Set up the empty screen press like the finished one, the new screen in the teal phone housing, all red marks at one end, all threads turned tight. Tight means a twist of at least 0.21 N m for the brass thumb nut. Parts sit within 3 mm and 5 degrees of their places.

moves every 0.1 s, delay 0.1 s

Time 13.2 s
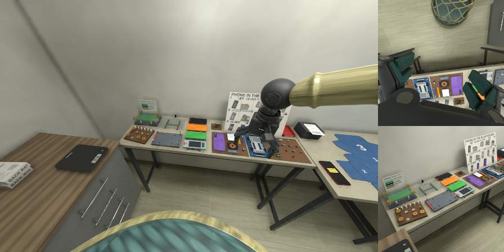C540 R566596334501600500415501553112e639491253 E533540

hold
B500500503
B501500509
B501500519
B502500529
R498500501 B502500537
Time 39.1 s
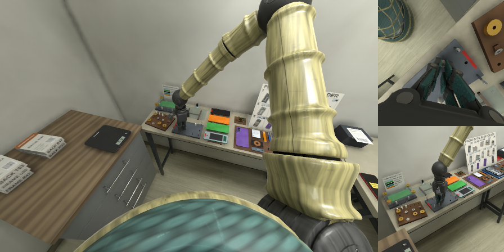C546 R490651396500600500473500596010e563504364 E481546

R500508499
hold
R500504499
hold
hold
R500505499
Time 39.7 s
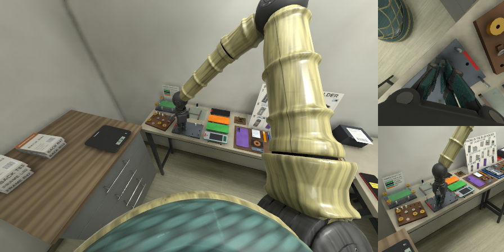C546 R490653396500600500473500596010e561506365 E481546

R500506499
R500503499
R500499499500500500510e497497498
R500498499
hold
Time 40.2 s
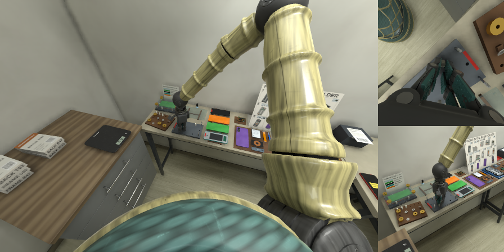C546 R490653396499600500473500596018e561505365 E481546

hold
R500498500
R500490501
R497480503
R485478517
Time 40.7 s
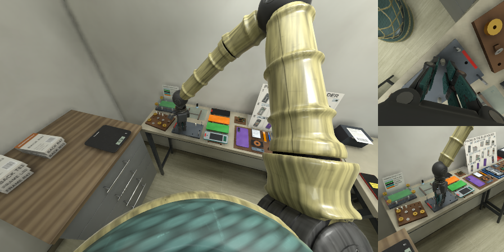C546 R490650396500600500474500596021e562504364 E481546

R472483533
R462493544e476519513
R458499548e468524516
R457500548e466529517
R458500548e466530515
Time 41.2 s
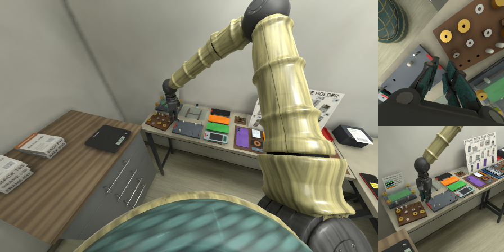C546 R473644416500600499473501596021e555510368 E481546

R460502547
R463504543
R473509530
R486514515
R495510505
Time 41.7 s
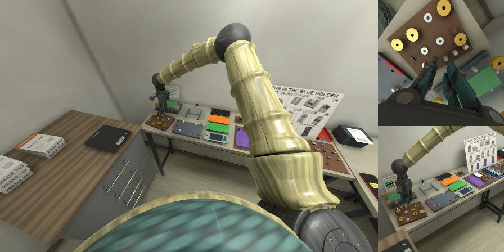C546 R455646436500600499473501596021e538527375 E481546

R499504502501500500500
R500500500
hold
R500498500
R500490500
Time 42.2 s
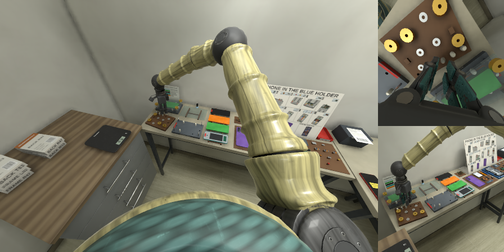C546 R454648437500600500473500596021e536530376 E481546

R500484500
R500495500e499496498
R500512499e495504501
R500514500
hold
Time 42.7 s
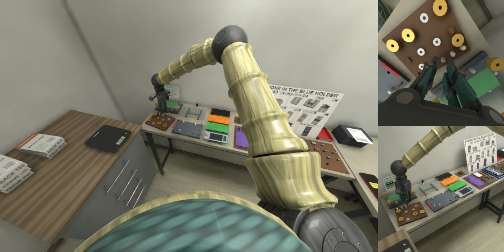C546 R454648437500600500473500596021e536529375 E481546

R500500499
hold
hold
hold
R500500500
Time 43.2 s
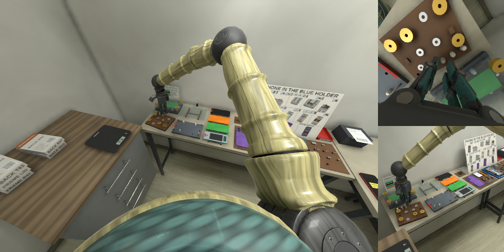C546 R454648437500600500473500596021e536530376 E481546

hold
hold
R500506500
R500512500
R500513500
R499510500
